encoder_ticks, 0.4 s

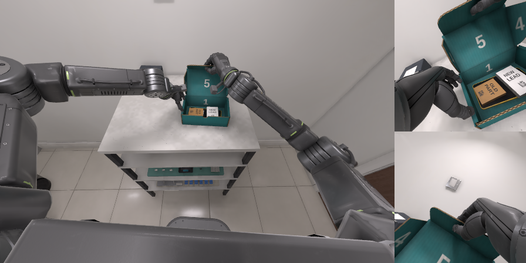R joints 54 27 -55 95 0 -29 67, 665 -3 1048, 65 50 -58, 60 14 79, 0, tips 15 33 103, 17 44 106, 3 42 104, -11 39 103, -24 40 92. L joints 100 39 -114 102 58 -47 91, 578 96 926, 0 -30 -96, -100 -7 2, 57, tips 14 -5 104, 18 -76 105, 3 -74 105, -11 -75 102, -23 -77 91. Torso joints 694. Base. Camera 122 5 1354, 59 3 -81, 6 -100 0
2665,2353,1422,3126,2048,1719,2806,0,15,33,103,17,44,106,3,42,104,-11,39,103,-24,40,92,3180,2491,756,3213,2704,1514,3078,57,14,-5,104,18,-76,105,3,-74,105,-11,-75,102,-23,-77,91,694,0,0,2048

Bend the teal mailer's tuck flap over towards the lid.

2603,2318,1449,3054,1948,1809,2801,0,13,45,98,17,33,102,4,36,101,-10,35,100,-24,40,92,3170,2486,752,3210,2692,1516,3086,55,13,-6,104,17,-73,106,3,-74,105,-10,-75,102,-23,-76,92,692,0,0,2048
